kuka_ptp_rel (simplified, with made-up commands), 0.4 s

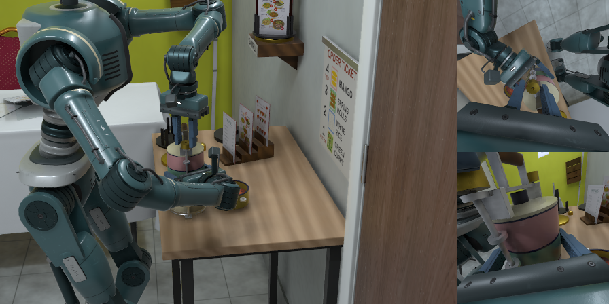R joints 43 41 -80 87 -35 71 -111, 302 -47 108, -53 84 -12, 85 53 0, 95. L joints 96 -3 -96 100 -85 83 166, 309 -104 220, 0 0 -100, -89 46 0, 31. Torso joints 458. Base. Camera 463 -1502 812, -3 91 -41, 100 3 -1

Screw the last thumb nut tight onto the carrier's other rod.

R: GRIP(90.5)
L: PTP_REL {A1 -0.04, A2 0.00, A3 0.03, A4 0.01, A5 -0.05, A6 0.04, A7 -1.07}
L: GRIP(19.5)
